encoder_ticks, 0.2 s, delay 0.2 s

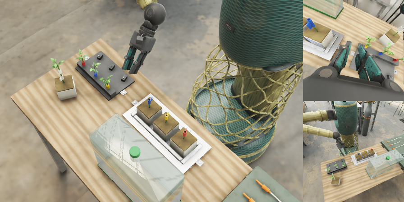R joints 115 47 57 140 41 57 90, 621 -68 137, 65 29 -70, 40 -92 -2, 23. Torso joints 587. Camera 973 753 1248, -26 -48 -84, -87 48 -1
3358,2580,2698,3641,2511,2691,3068,23,587

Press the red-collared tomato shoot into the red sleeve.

3383,2689,2634,3612,2518,2646,2988,23,587
